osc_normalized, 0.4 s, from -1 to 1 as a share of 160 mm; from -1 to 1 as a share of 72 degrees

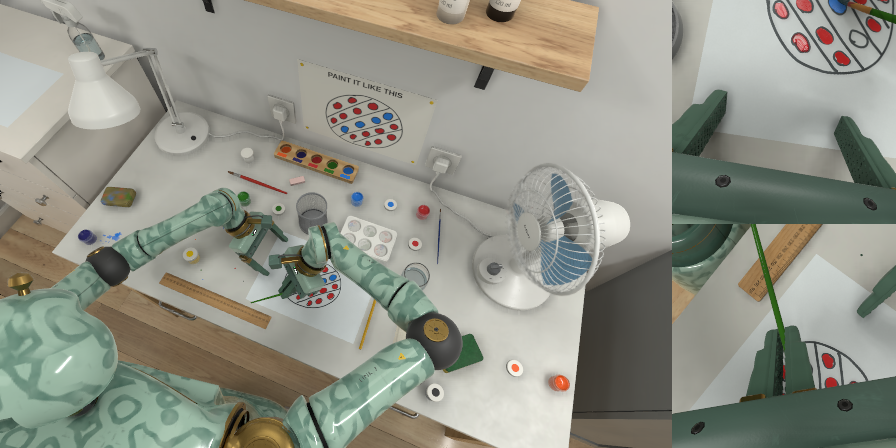R 433 -153 806, -35 42 -84, 75 66 1, 5. L 535 -87 766, -11 -54 -84, -98 20 0, 96. Base. Camera 192 -323 1700, 45 9 -89, 22 -98 1

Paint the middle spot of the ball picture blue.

[-0.119, 0.220, 0.029, 0.000, 0.000, 0.000, 0.99, 0.000, 0.000, 0.000, 0.000, 0.000, 0.000, -0.75, 0.000, 0.000, 0.000]
